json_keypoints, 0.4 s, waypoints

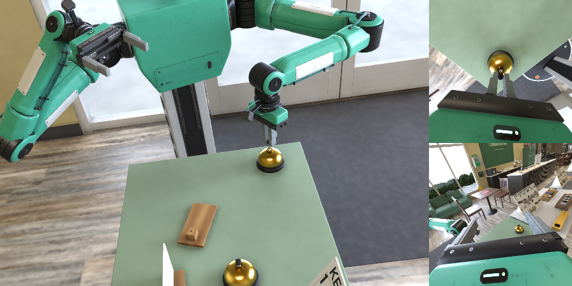R 481 -222 454, 82 54 -17, 55 -84 -3, 110. L 492 115 93, 0 0 -100, -94 -34 0, 13. Camera 1374 -256 878, -76 18 -63, 32 94 -12
{"right": {"points": [382.5, -286.9, 475.1, 445.5, -167.3, 455.8, 516.7, -276.1, 452.6]}, "left": {"points": [491.9, 115.0, 212.8, 476.8, 109.7, 92.8, 507.5, 120.9, 92.8]}}

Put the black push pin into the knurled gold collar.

{"left": {"points": [492.0, 115.2, 202.5, 479.5, 110.8, 82.5, 505.2, 120.1, 82.6]}}
